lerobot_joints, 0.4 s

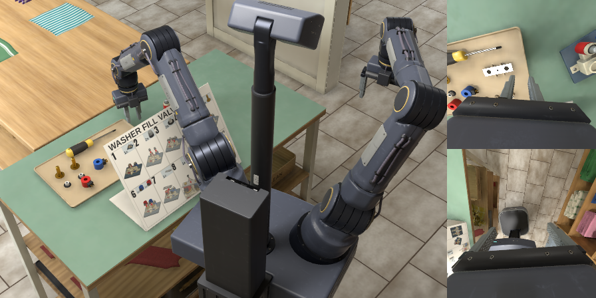R joints -14 14 11 86 -21 90 27, 418 -152 364, 0 0 -100, 0 -100 0, 110. L joints 51 29 -21 82 3 51 -12, 254 652 91, 0 0 -100, 84 -55 0, 28. Torso joints 585. Base. Camera -909 -441 1383, 62 39 -68, 51 -86 -2
{"right_j1.pos": -14.3, "right_j2.pos": 13.9, "right_j3.pos": 11.1, "right_j4.pos": 85.8, "right_j5.pos": -20.7, "right_j6.pos": 89.5, "right_j7.pos": 27.0, "right_grip.pos": 100, "left_j1.pos": 50.9, "left_j2.pos": 29.0, "left_j3.pos": -20.5, "left_j4.pos": 82.4, "left_j5.pos": 3.1, "left_j6.pos": 51.3, "left_j7.pos": -12.0, "left_grip.pos": 25, "t1.pos": 584.6, "forward.pos": 0.0, "left.pos": 0.0, "turn_left.pos": 0.0}

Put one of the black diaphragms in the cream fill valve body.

{"right_j1.pos": -14.3, "right_j2.pos": 14.0, "right_j3.pos": 11.1, "right_j4.pos": 85.8, "right_j5.pos": -20.7, "right_j6.pos": 89.5, "right_j7.pos": 27.0, "right_grip.pos": 100, "left_j1.pos": 63.7, "left_j2.pos": 25.3, "left_j3.pos": -20.1, "left_j4.pos": 87.0, "left_j5.pos": 7.0, "left_j6.pos": 49.2, "left_j7.pos": -27.2, "left_grip.pos": 25, "t1.pos": 584.6, "forward.pos": 0.0, "left.pos": 0.1, "turn_left.pos": 0.0}
